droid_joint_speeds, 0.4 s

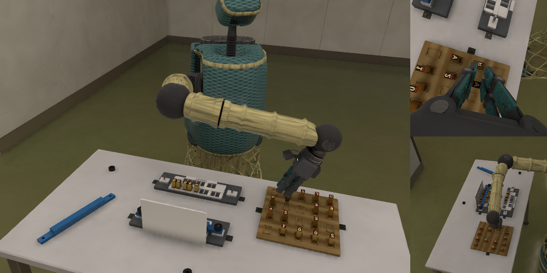R joints 108 5 78 87 111 106 -173, 664 139 970, -13 -40 -91, -95 31 0, 18. Torso joints 543. Base. Camera 1622 -180 1703, -87 4 -49, 3 100 2

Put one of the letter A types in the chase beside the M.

[0.04, 0.10, 0.01, 0.03, 0.18, 0.00, 0.39, 1.00, 0.000, 0.000, 0.000, 0.000]
